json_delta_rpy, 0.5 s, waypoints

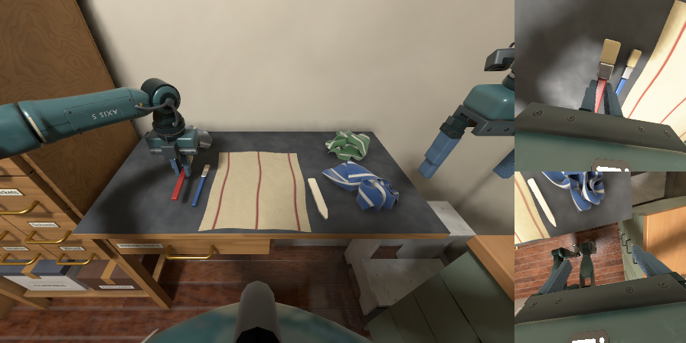R 355 -323 1077, 0 0 -100, 0 -100 0, 110. L 539 203 906, 0 1 -100, 2 -100 -1, 15. Base. Head 0 42. Camera 113 0 1290, 74 0 -67, 0 -100 0

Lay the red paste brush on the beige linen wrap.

{"right": {"position": {"x": 0.0, "y": -0.1, "z": -0.1}}, "left": {"position": {"x": -20.9, "y": -124.4, "z": 0.0}, "rotation": {"roll": -0.3, "pitch": 0.0, "yaw": -1.1}, "grip": 0.08}, "base": {"forward": -0.1, "left": -0.1, "turn_left": 0.0}}
